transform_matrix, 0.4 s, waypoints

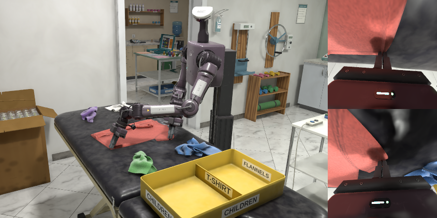R 296 212 854, 26 36 -90, -82 58 0, 2. L 651 294 854, 44 19 -88, -40 92 0, 3. Base. Camera 641 1848 1576, -17 -94 -31, -98 18 2
right matrix: -0.518 -0.816 0.258 0.296 -0.733 0.579 0.359 0.212 -0.442 -0.004 -0.897 0.854; gripper: 0.002
left matrix: -0.803 -0.398 0.444 0.651 -0.349 0.917 0.191 0.294 -0.484 -0.002 -0.875 0.854; gripper: 0.003
base: 0.000 0.000 0.000

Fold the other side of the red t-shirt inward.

right matrix: -0.514 -0.820 0.252 0.298 -0.737 0.573 0.358 0.209 -0.438 -0.001 -0.899 0.857; gripper: 0.000
left matrix: -0.805 -0.396 0.442 0.651 -0.352 0.918 0.183 0.292 -0.478 -0.008 -0.878 0.853; gripper: 0.002
base: 0.000 -0.001 0.000
